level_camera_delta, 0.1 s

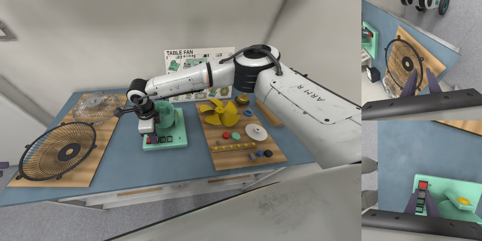R -121 476 294, 0 100 0, -11 0 99, 23. L -629 431 139, 38 84 39, -59 54 -59, 29. Base. Head -15 50. Camera 529, 0 76 65, 100 0 0

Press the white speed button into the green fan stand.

R500510500500500500488 L500500500 B500500500 E500500
